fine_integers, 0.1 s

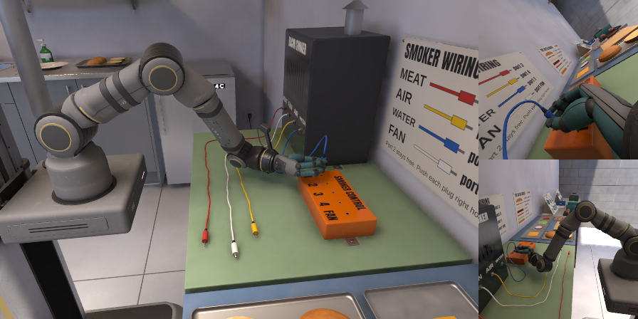R 648 -44 84, 100 0 0, 0 -100 -1, 7, tips 13 26 106, 20 46 106, 5 46 105. Base. Camera 378 -700 456, 9 88 -46, 99 -11 -3
64832,-4443,8358,-22245,77,-22149,726,1288,2583,10570,2042,4563,10573,489,4575,10536,0,0,0

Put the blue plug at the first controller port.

64863,-4432,7330,-22256,73,-22133,0,1498,4201,10156,1853,3758,10275,447,3838,10168,3,-2,0
